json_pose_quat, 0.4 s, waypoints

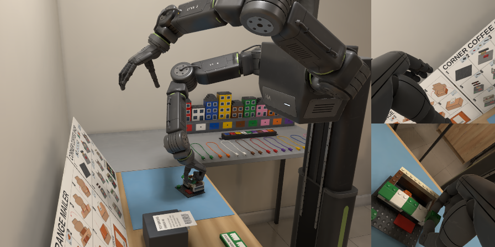R 360 -149 849, 9 1 -100, -97 -23 -9, 6, tips 15 25 91, 15 49 92, 5 37 54, -8 35 49, -18 35 44. L 568 -22 1250, 0 0 -100, -100 0 0, 81, tips 13 10 103, 18 -89 104, 3 -90 105, -11 -90 102, -24 -88 86. Base. Camera 697 897 1412, -27 -92 -29, -96 27 1
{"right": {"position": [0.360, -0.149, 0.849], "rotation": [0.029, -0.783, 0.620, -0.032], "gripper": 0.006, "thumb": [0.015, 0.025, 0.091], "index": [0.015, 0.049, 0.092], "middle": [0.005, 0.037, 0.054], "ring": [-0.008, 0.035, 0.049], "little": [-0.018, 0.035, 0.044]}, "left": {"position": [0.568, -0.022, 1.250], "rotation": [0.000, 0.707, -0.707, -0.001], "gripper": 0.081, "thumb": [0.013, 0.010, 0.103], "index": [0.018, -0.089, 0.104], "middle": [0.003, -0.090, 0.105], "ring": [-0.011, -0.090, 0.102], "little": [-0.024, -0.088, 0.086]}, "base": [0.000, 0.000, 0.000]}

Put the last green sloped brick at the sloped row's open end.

{"right": {"position": [0.359, -0.150, 0.844], "rotation": [0.030, -0.783, 0.620, -0.032], "gripper": 0.000, "thumb": [0.015, 0.028, 0.089], "index": [0.016, 0.045, 0.090], "ring": [-0.008, 0.034, 0.049], "little": [-0.018, 0.034, 0.044]}, "left": {"rotation": [0.000, 0.707, -0.707, -0.002]}}
